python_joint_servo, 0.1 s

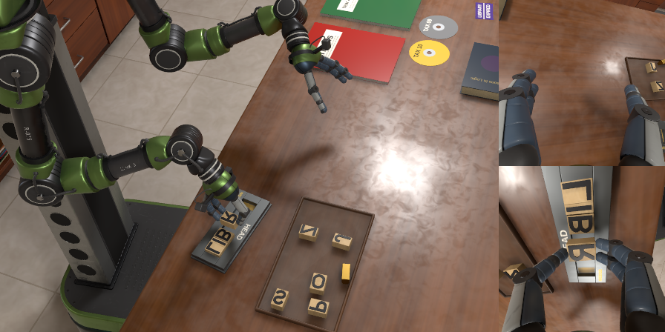R joints -17 -18 124 -26 -69 -143, 417 -171 62, 8 -3 -100, -95 31 -9, 39, tips 0 -29 146, 12 28 147, -12 27 147. L joints 13 7 104 62 -91 60, 620 188 165, 67 -28 -68, -27 -96 13, 126, tips 0 75 145, 12 -74 147, -12 -74 147. Torso joints 606. Base. Camera 783 -1061 1359, -21 62 -76, 97 22 -9
right.servo_j([-0.300, -0.307, 2.161, -0.453, -1.206, -2.504])
right.gripper.move(0.039)
right.move_thumb(0.000, -0.029, 0.146)
right.move_index(0.012, 0.028, 0.147)
right.move_middle(-0.012, 0.027, 0.147)
left.servo_j([0.234, 0.129, 1.810, 1.090, -1.595, 1.042])
left.gripper.move(0.126)
left.move_thumb(0.000, 0.075, 0.145)
left.move_index(0.012, -0.074, 0.147)
left.move_middle(-0.012, -0.074, 0.147)
torso.move(0.606)
base.move(0.000, 0.000, 0.000)

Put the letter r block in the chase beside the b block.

right.servo_j([-0.319, -0.312, 2.142, -0.484, -1.185, -2.489])
right.gripper.move(0.024)
right.move_thumb(0.000, -0.027, 0.145)
right.move_index(0.012, 0.026, 0.147)
right.move_middle(-0.012, 0.025, 0.146)
